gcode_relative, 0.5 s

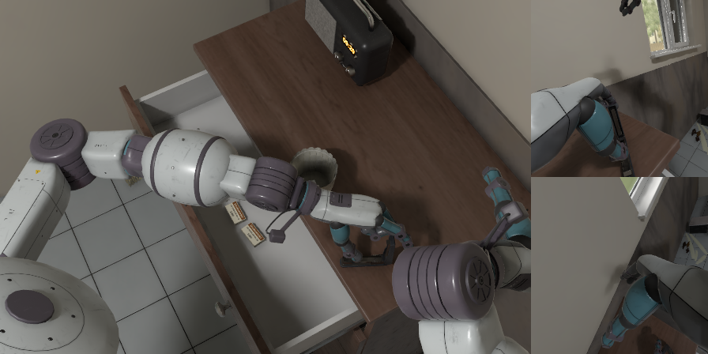R 509 -593 1327, 92 -2 -40, -21 -88 -43, 119, tips 21 -14 152, 30 130 154, 6 130 155. L 558 -425 966, -18 -57 -80, -31 81 -50, 57, tips 11 -6 152, 22 -111 155, 8 -54 93. Camera 44 -377 2102, 47 16 -87, 29 -96 -3

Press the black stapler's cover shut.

T1 G91 G1 X0.0 Y-0.1 Z0.0
T2 G91 G1 X-7.1 Y17.1 Z4.3 A4.8 B2.6 C0.6 S59.3
T2 M100 (thumb) 9.9 -3.7 1.2
